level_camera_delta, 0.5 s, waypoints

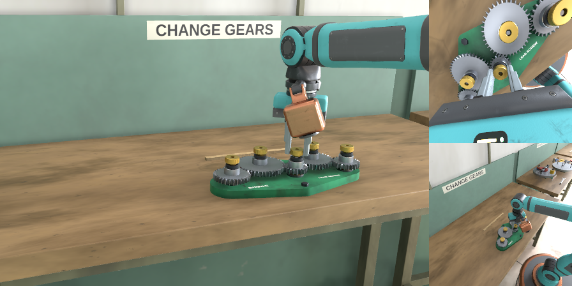R 190 329 1005, 0 100 0, 96 0 -28, 29. Base. Camera 408, 1 30 95, 100 -2 0

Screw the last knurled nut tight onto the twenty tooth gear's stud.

R500500500500642500472 B500500500
